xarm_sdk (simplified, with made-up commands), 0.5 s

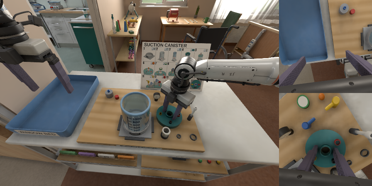R 462 -134 57, -1 0 -100, -73 -69 0, 50. L 424 342 243, 0 0 -100, -3 -100 0, 128. Base. Head 3 45. Camera 151 4 505, 71 3 -71, 5 -100 0
right.set_servo_cartesian([462.2, -134.5, 57.4, 179.9, 0.4, -46.7])
right.set_gripper_position(332)
left.set_servo_cartesian([424.5, 341.5, 243.0, -179.9, 0.1, -1.6])
left.set_gripper_position(850)
base.move(0.0, 0.0, 0.0)
head.move(2.7, 45.0)

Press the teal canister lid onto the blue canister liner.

right.set_servo_cartesian([462.2, -134.5, 57.4, 179.8, 0.4, -46.7])
right.set_gripper_position(3)
head.move(2.5, 44.9)
